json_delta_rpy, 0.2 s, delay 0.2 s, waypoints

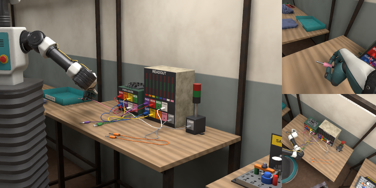R 366 -313 942, 6 44 -90, 99 -15 0, 2, tips 18 34 106, 18 57 107, 7 45 63, -10 42 56, -22 42 51. Base. Camera -1657 -974 1435, 97 13 -21, 14 -99 0

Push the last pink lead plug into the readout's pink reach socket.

{"arm": {"position": {"x": -0.5, "y": -5.3, "z": 14.1}, "rotation": {"roll": 0.4, "pitch": 0.0, "yaw": -5.4}, "grip": 0.00, "thumb": {"thumb_x": 1.1, "thumb_y": 9.1, "thumb_z": -5.0}, "index": {"index_x": 2.1, "index_y": -9.2, "index_z": -5.0}, "middle": {"middle_x": 0.0, "middle_y": -0.2, "middle_z": -0.3}, "ring": {"ring_x": 0.1, "ring_y": 1.2, "ring_z": -0.6}, "little": {"little_x": 0.6, "little_y": -0.9, "little_z": 0.4}}, "base": {"forward": 0.0, "left": -0.1, "turn_left": 0.0}}
